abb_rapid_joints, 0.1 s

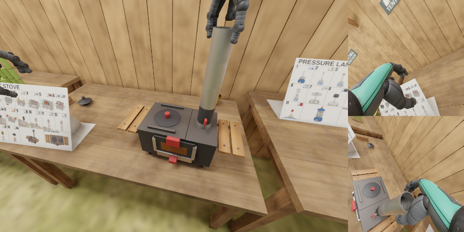R joints 137 43 -84 89 95 -87 31, 562 -141 490, -1 0 -100, 95 31 -1, 70, tips 15 4 124, 24 89 126, 6 89 125, -10 40 66, -22 40 59. L joints 103 98 -71 117 73 -45 28, 557 419 376, 47 -1 -88, -88 0 -47, 66, tips 15 -6 124, 24 -87 125, 6 -87 125, -10 -40 66, -22 -39 60. Torso joints 149. Base. Head -3 26. Camera 203 -5 535, 76 -4 -65, -5 -100 1
T_ROB_R: MoveAbsJ [137.1,43.1,-84.0,88.6,95.4,-86.8,30.8], vmax, fine, tool0;
T_ROB_R: g_MoveTo 69.5;
T_ROB_R: Set_thumb [15.1,4.3,124.4];
T_ROB_R: Set_index [24.1,88.7,125.6];
T_ROB_R: Set_middle [6.5,88.9,125.2];
T_ROB_R: Set_ring [-9.8,40.2,65.9];
T_ROB_R: Set_little [-21.6,39.5,59.2];
T_ROB_L: MoveAbsJ [102.9,98.4,-70.6,117.0,73.0,-44.6,27.7], vmax, fine, tool0;
T_ROB_L: g_MoveTo 66.3;
T_ROB_L: Set_thumb [15.2,-6.1,124.1];
T_ROB_L: Set_index [23.9,-87.5,125.3];
T_ROB_L: Set_middle [6.1,-87.3,125.1];
T_ROB_L: Set_ring [-9.9,-40.5,66.1];
T_ROB_L: Set_little [-21.5,-38.8,59.9];
Set_torso [149.0];
Set_base [0.0,0.0,0.0];
Set_head [-2.8,25.8];

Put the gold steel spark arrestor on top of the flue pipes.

T_ROB_R: MoveAbsJ [139.6,40.8,-84.3,84.3,97.0,-88.4,29.0], vmax, fine, tool0;
T_ROB_R: g_MoveTo 69.8;
T_ROB_R: Set_thumb [15.1,3.9,124.4];
T_ROB_R: Set_index [24.0,89.0,125.6];
T_ROB_R: Set_middle [6.4,89.1,125.2];
T_ROB_R: Set_ring [-9.8,40.0,65.8];
T_ROB_R: Set_little [-21.0,39.5,58.5];
T_ROB_L: Set_thumb [15.3,-5.6,123.9];
T_ROB_L: Set_index [23.7,-87.3,125.8];
T_ROB_L: Set_middle [6.9,-87.6,125.0];
T_ROB_L: Set_ring [-10.0,-40.6,66.2];
T_ROB_L: Set_little [-21.3,-38.8,60.0];
Set_base [0.0,-0.1,0.0];
